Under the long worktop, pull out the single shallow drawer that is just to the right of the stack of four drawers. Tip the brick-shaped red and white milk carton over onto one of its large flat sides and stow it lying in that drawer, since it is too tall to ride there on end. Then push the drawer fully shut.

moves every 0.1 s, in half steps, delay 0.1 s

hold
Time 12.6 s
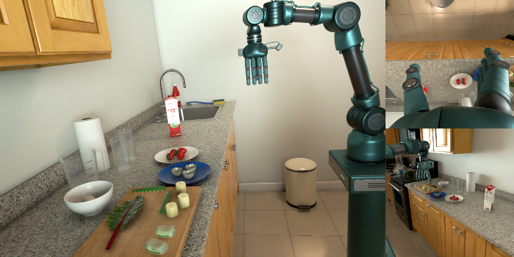C514 R565530547500600500481500402126t500424645i535574647m512574647r488574647l465574647

Ri500503499l500503499
Ri500511495l500511495
Ri500517491l500517491
Ri500520489l500520489
hold
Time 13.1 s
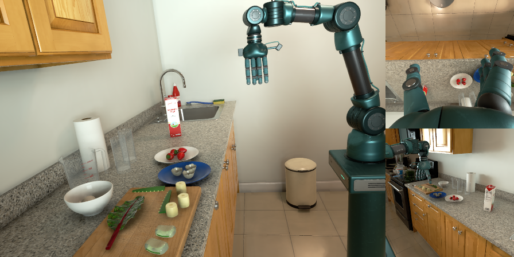C514 R565530547500600500481500402126t500424645i535589640m512574647r488574647l465589640

Ri500513490l500513490
Ri500507494l500507494
Ri500504497l500504497
Ri500505495l500505495
R491508495499502502500t500504500i500504496m500496500r500496500l500504496
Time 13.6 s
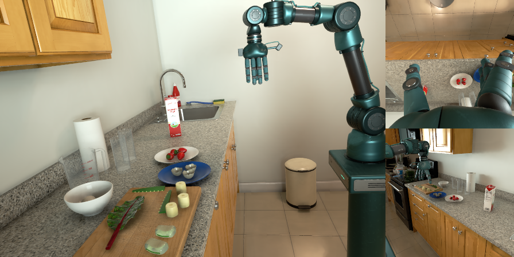C514 R565530547500600500481500402126t500424644i535599632m512574647r488574647l465599632

R479522487499504504500t500507500m500493500r500493500
R462542473500506506500t500510500m500490500r500490500
R447558464501508509500t500511500m500490500r500490500
R437572454501512511500t500510499m500489499r500489499
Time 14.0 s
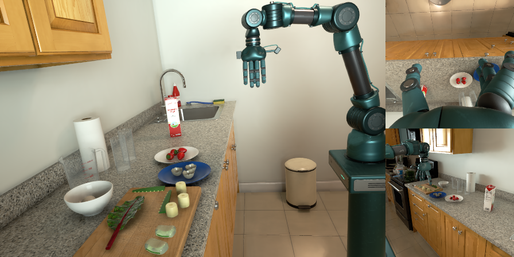C514 R560535544497600500478499402115t500431645i535602629m512565647r488565647l465602629

R435576454503512511500t500508499m500489499r500489499
R439582449502514513500t500506500m500489500r500489500
R446584447503514516500t500506500m500490500r500490500
R465584440506514521500t500507499m500494500r500494500
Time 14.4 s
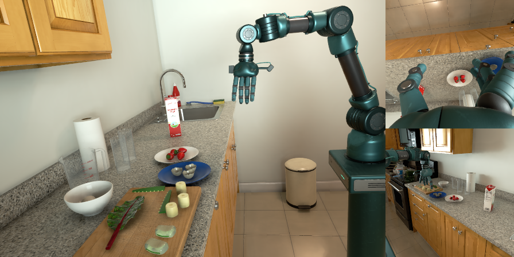C514 R546553533488599503468499405092t500440645i535602629m512551647r488551647l465602629

R491584430509516524500t500508499m500495500r500495500
R521572421512516527500t500509499
R544560415515514530500t500501500m500496500r500496500
R543558413517510533500t500513500i500497503m500487499r500487499l500497503
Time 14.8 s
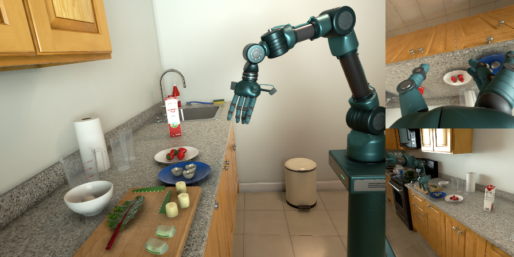C514 R548568518472595513458500409080t500447644i535602629m512546647r488546647l465602629

R521564414517508533500t500501500i500501500m500499500r500499500l500501500
R492574420515504532500t500504500m500502500r500502500
R474582424514500530500t500501500i500501499l500501499
R463586431514496528500
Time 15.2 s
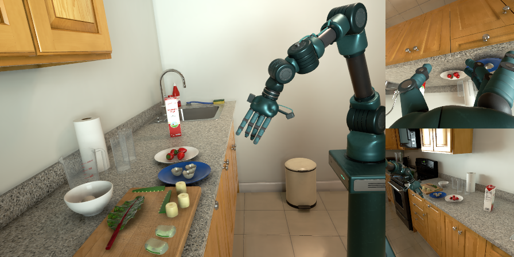C514 R548581502452585523455500411075t500451645i535602630m512544646r488544646l465602630

R458588434514492528500i500501499l500501499
R458588436512490529500i500503497l500503497
R456590440512486529500i500503497l500503497
R455590443512484529500
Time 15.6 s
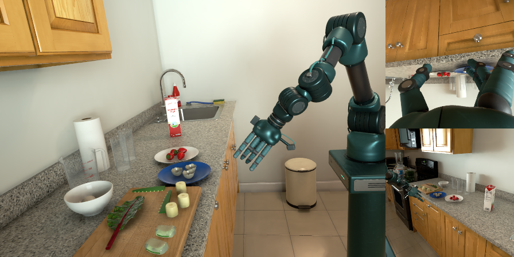C514 R541597491438574527459499409075t500451645i535601631m512545646r488545646l465601631

R453592445512482529500
R451590449510480528500
R454584454508478526500
R461572464506480521500
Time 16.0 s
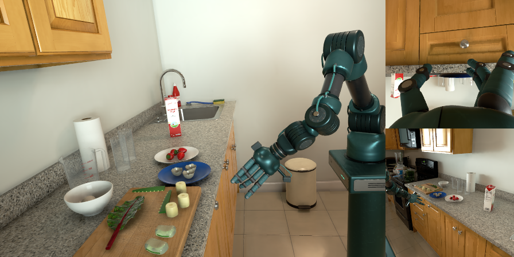C514 R530616479420556522473500404075t500451645i535600631m512545646r488545646l465600631

R471554474504484514500
R481532488501490509500
R491514495
hold
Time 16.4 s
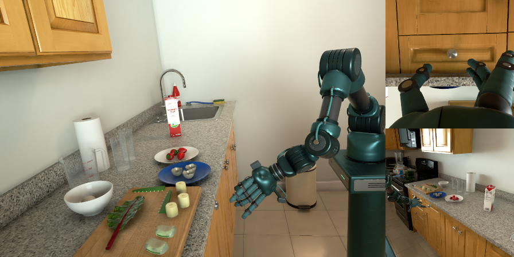C514 R526623475415550517481500402075t500451645i535600631m512545646r488545646l465600631

hold
R485508501t500502500i500502498m500498500r500498500l500502498
R468516502t500506500m500494500r500494500
R448528504t500509500m500491500r500491500
